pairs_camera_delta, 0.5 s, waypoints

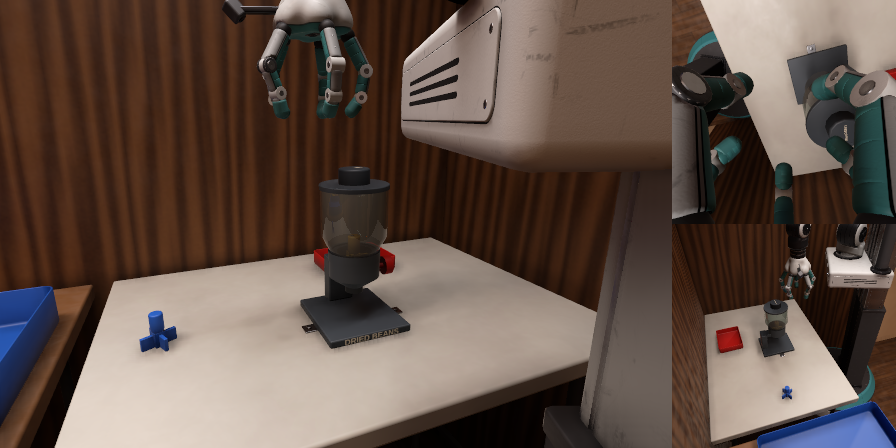R -29 -158 537, 1 97 25, 73 -18 66, 85, tips 0 -53 147, 47 -15 147, 29 40 147, -29 40 147, -47 -15 147. Base. Camera 360, -1 -97 -26

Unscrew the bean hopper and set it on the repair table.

position x=+35 y=-1 z=+63 rotation rx=+0.7 ry=+41.9 rz=+11.0 grip=+1 thumb thumb_x=+0 thumb_y=+2 thumb_z=+0 index index_x=+2 index_y=+0 index_z=+0 middle middle_x=+1 middle_y=+2 middle_z=+0 ring ring_x=-1 ring_y=+2 ring_z=+0 little little_x=-2 little_y=+0 little_z=+0 | base forward=+0 left=+0 turn_left=+0.0
